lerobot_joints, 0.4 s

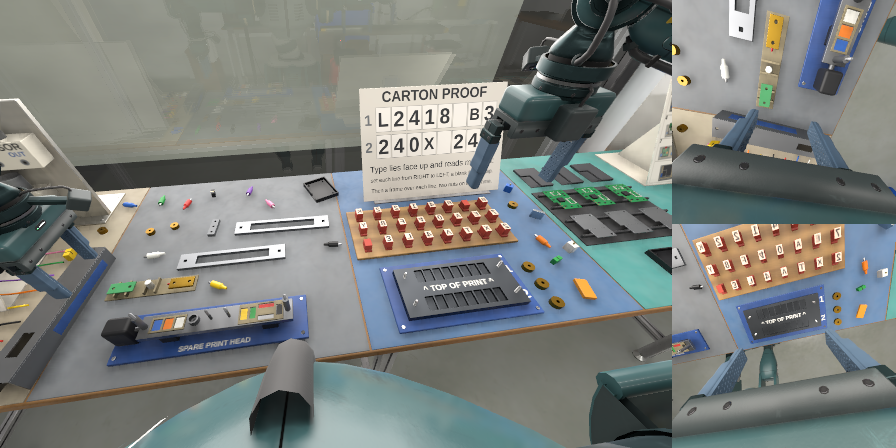R joints 109 67 -87 109 -76 107 -135, 399 -319 1075, 0 0 -100, 0 -100 0, 110. L joints 91 73 -93 102 90 -89 -62, 428 391 929, -1 0 -100, -100 2 1, 70. Torso joints 371. Base. Head -8 45. Camera 110 -11 1301, 70 -10 -71, -14 -99 0
{"right_j1.pos": 108.8, "right_j2.pos": 66.9, "right_j3.pos": -86.9, "right_j4.pos": 109.3, "right_j5.pos": -75.8, "right_j6.pos": 106.6, "right_j7.pos": -135.2, "right_grip.pos": 100, "left_j1.pos": 91.5, "left_j2.pos": 73.0, "left_j3.pos": -93.3, "left_j4.pos": 102.2, "left_j5.pos": 90.3, "left_j6.pos": -88.7, "left_j7.pos": -61.9, "left_grip.pos": 64, "t1.pos": 370.9, "forward.pos": 0.0, "left.pos": 0.0, "turn_left.pos": 0.0, "pan.pos": -8.1, "tilt.pos": 45.0}

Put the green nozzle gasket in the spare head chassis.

{"right_j1.pos": 108.8, "right_j2.pos": 66.9, "right_j3.pos": -86.9, "right_j4.pos": 109.3, "right_j5.pos": -75.8, "right_j6.pos": 106.6, "right_j7.pos": -135.2, "right_grip.pos": 100, "left_j1.pos": 88.0, "left_j2.pos": 69.0, "left_j3.pos": -94.2, "left_j4.pos": 96.3, "left_j5.pos": 88.8, "left_j6.pos": -84.4, "left_j7.pos": -63.1, "left_grip.pos": 38, "t1.pos": 370.8, "forward.pos": -0.1, "left.pos": 0.3, "turn_left.pos": 0.0, "pan.pos": -8.0, "tilt.pos": 45.0}
